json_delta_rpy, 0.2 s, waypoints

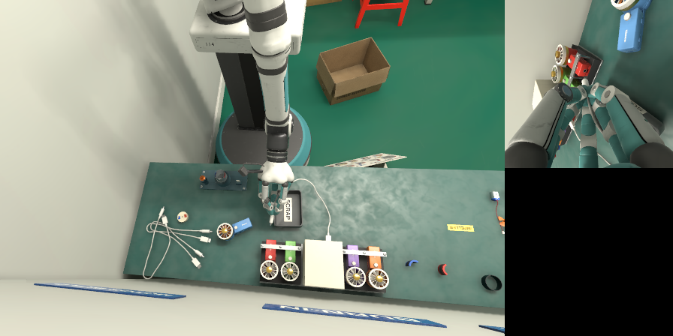R 591 189 892, 83 2 -56, -49 51 -71, 0, tips 0 -11 147, 8 -4 148, 5 3 150, -4 4 150, -8 -3 147. Base. Camera 775 255 1681, -36 -18 -92, -16 98 -13

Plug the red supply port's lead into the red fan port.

{"arm": {"position": {"x": 14.1, "y": 1.1, "z": -15.0}, "rotation": {"roll": -6.3, "pitch": -1.0, "yaw": 6.6}, "grip": 0.02, "thumb": {"thumb_x": 0.0, "thumb_y": 9.6, "thumb_z": -5.0}, "index": {"index_x": -14.1, "index_y": 6.1, "index_z": -8.9}, "middle": {"middle_x": -12.8, "middle_y": -12.9, "middle_z": -9.6}, "ring": {"ring_x": 10.7, "ring_y": -13.1, "ring_z": -9.6}, "little": {"little_x": 13.9, "little_y": 5.0, "little_z": -8.9}}, "base": {"forward": 0.3, "left": 0.2, "turn_left": 0.0}}
